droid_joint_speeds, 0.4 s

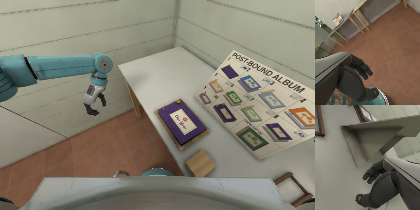R joints 87 101 -110 54 152 -71 -124, 261 -698 920, 19 -14 -97, 61 79 0, 38, tips 15 21 124, 24 73 125, 6 74 125. L joints 97 38 -107 87 102 -108 -162, 431 287 927, 0 0 -100, 86 -52 0, 33, tips 15 -23 124, 24 -70 125, 7 -71 126. Torso joints 315. Base. Head 0 54. Camera 138 0 1361, 58 0 -81, 0 -100 0

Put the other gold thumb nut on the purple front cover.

[-0.02, -0.13, 0.07, 0.12, -0.07, 0.17, 0.19, 0.61, 0.000, 0.000, 0.000, 0.000, 0.000, 0.000, 0.000, 0.000, 0.000, 0.00, 0.00, 0.00, 0.00, 0.00, 0.00, 0.00, 0.66, 0.000, 0.000, 0.000, 0.000, 0.000, 0.000, 0.000, 0.000, 0.000, 0.000, 0.000, 0.000, 0.000, 0.00, 0.00]
